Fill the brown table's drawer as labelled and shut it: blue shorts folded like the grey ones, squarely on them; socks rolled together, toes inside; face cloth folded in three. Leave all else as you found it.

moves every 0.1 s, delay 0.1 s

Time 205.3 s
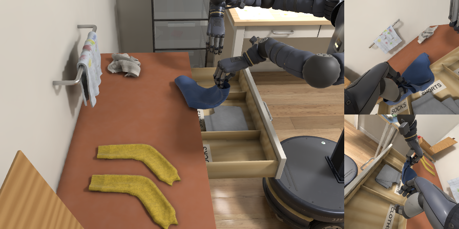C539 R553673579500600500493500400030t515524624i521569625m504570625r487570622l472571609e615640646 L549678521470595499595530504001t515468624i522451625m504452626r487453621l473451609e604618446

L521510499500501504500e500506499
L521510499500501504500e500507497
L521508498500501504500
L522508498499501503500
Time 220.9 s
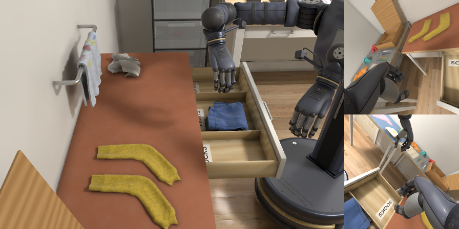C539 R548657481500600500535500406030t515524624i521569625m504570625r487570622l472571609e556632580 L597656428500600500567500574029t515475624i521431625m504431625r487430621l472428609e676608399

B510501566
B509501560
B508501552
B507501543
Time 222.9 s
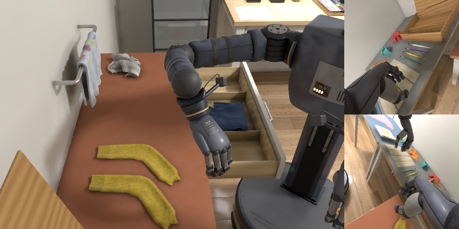C539 R528657395500600500561500420030t515524624i521569625m504570625r487570622l472571609e509632490 L590657359500600500542500591029t515475624i521431625m504431625r487430621l472428609e680608357

R501498502 B529500500
B517500500
B506500499
B502500492
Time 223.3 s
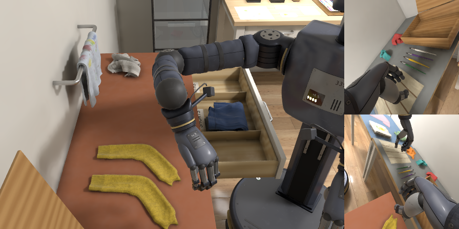C539 R521657386500600500560500420030t515524624i521569625m504570625r487570622l472571609e500632479 L583657350500600501542499591029t515475624i521431625m504431625r487430621l472428609e671608346

B504500479
L499500501 B508500465
R497502500 B510500453
L497501500 B512499443
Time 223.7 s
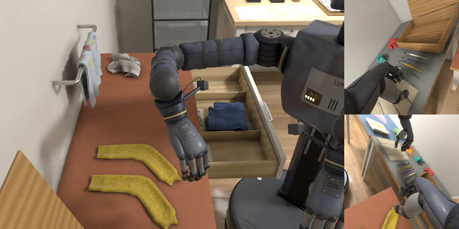C539 R511657396500600500552500415030t515524624i521569625m504570625r487570622l472571609e499632490 L570657354500600500551500586029t515475624i521431625m504431625r487430621l472428609e657608341

R500499502 B514499434
B516499429
R499500501500501500500 L499500501 B516499426
B516499424
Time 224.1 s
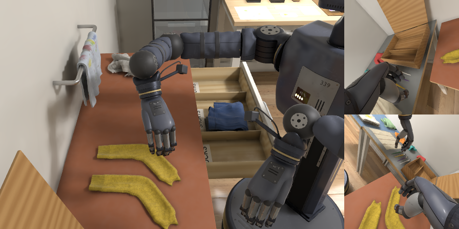C539 R495656416500600500536500407030t515524624i521569625m504570625r487570622l472571609e500632507 L545656364500600500566500576029t515475624i521431625m504431625r487430621l472428609e633608336

R500500501 B516499425
B515499429
B514499435
R501500499 B512499443
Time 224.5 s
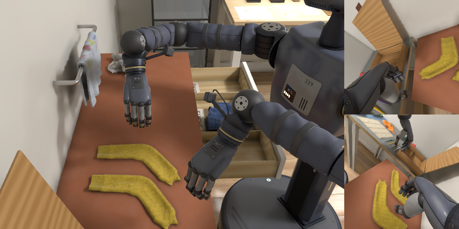C539 R481657444500600500514500401030t515524624i521569625m504570625r487570622l472571609e506632532 L518656382500600500581500559029t515475624i521431625m504431625r487430621l472428609e597608336

L501500499 B510499453
B508500465
R501499499 B505500478
L501500498 B502500490
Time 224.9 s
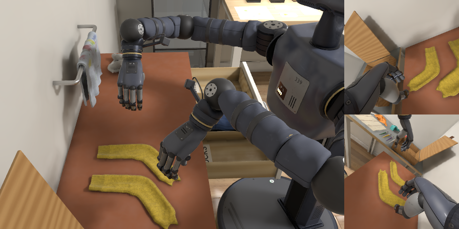C539 R475657461500600500501500400030t515524624i521569625m504570625r487570622l472571609e513632547 L504657395500600500588500548029t515475624i521431625m504431625r487430621l472428609e574608339

R501499498500499500500 L502499498
R501499498
hold
hold
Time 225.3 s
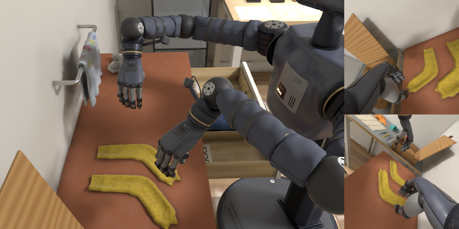C539 R475656462500600500501500400030t515524624i521569625m504570625r487570622l472571609e514632549 L504656396500600500588500547029t515475624i521431625m504431625r487430621l472428609e571608340

hold
L500500500
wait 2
R497500493 L499501499
R494501484 L497503498500499500500
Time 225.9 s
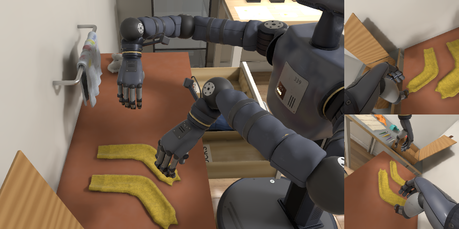C539 R475656462500600500501500400030t515524624i521569625m504570625r487570622l472571609e514632548 L504656396500600500588500547029t515475624i521431625m504431625r487430621l472428609e571608340

R489504472499501500500 L494508495500498501500
R485508462 L492512494499498501500
R483511458499501500500 L492515493499498501500
R483514458 L492517494500498501500
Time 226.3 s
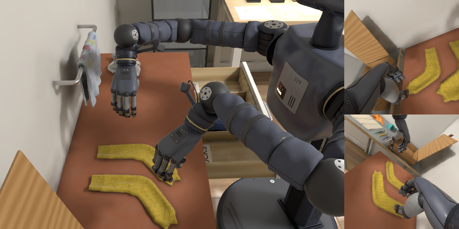C539 R470659448501600499500499400030t515524624i521569625m504570625r487570622l472571609e508633533 L501660394499600499587501550029t515475624i521431625m504431625r487430621l472428609e570611340

R485517460499502501500 L492519494500497501500
R486519461499502501500 L492520495499497501500
R486521464e498504464 L492521496499498501500
R487523466499501501500e499503465 L493523496499498501500
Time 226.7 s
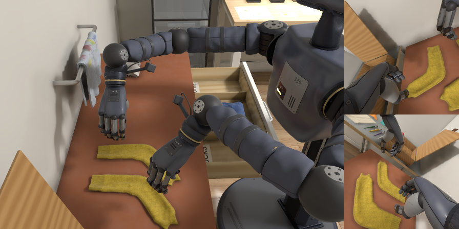C539 R464665433500600498498498400030t515524624i521569625m504570625r487570622l472571609e506635520 L498668391498600499585502553029t515475624i521431625m504431625r487430621l472428609e569614340

R488525468499502501500 L493525496500497501500
R490529470 L494527497e494510504
R491533473499501500500 L494529498500498500500
R492534477 L495528498
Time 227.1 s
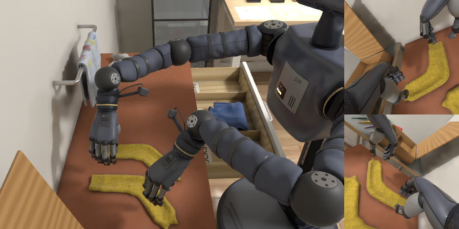C539 R459677418500600497496497400030t515524624i521569625m504570625r487570622l472571609e507637504 L495679390497600498583503555029t515475624i521431625m504431625r487430621l472428609e567619341

R494527484500501501500 L496522499500498500500
R497517490 L498514499
R499508496 L500507500
hold
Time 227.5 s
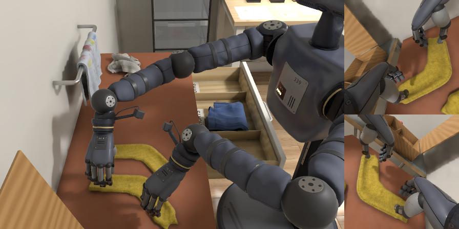C539 R457688411500600497495497400030t515524624i521569625m504570625r487570622l472571609e510642493 L493688389498600498582503557029t515475624i521431625m504431625r487430621l472428609e564624342

hold
hold
R500505500 L499505500
R500510500 L499510500
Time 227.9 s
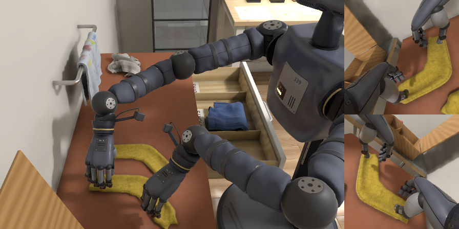C539 R457690410500600497495497400030t515524624i521569625m504570625r487570622l472571609e510642492 L493690389497600498582503557029t515475624i521431625m504431625r487430621l472428609e564625342

R499513500 L500512500500500501500
R499511501499501500500 L500511500
R500507500 L500507501
hold
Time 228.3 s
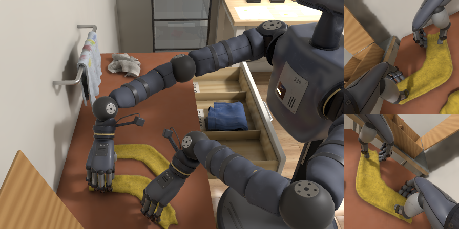C539 R456694411500600496494496400030t515524624i521569625m504570625r487570622l472571609e511644492 L493694389497600498582504558029t515475624i521431625m504431625r487430621l472428609e564627342

hold
R501499500
hold
hold
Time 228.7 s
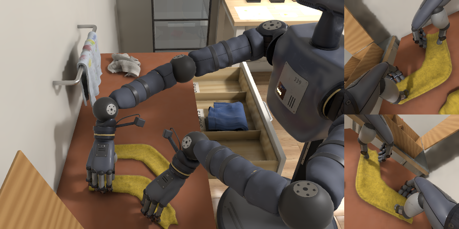C539 R456694410500600496494496400030t515524624i521569625m504570625r487570622l472571609e511645492 L493694389497600498582504557029t515475624i521431625m504431625r487430621l472428609e564627343

hold
R500501500 L500501500
R500502500 L500502500
R500503500 L500502500
R500502500 L500502500
